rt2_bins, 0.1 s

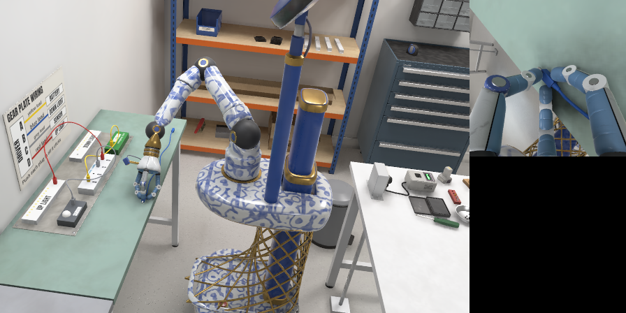R 408 157 865, 1 69 -73, 0 -73 -69, 16, tips 0 -17 147, 15 5 146, -15 5 145. Base. Camera 44 1389 1895, 3 -84 -55, -99 -9 9

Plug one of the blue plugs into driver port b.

0 128 128 128 128 128 128 239 128 131 128 126 127 128 130 127 128 128 128 128
